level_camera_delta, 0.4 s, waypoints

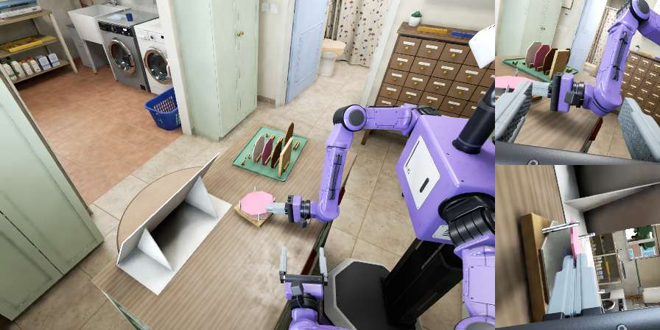R 79 813 653, -96 19 21, -16 -98 13, 2. L 154 705 403, 11 -6 99, 98 -13 -12, 94. Base. Camera 868, 0 67 74, 100 1 0

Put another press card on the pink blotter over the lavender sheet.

R501509500504500505511 L500500500 B500500500
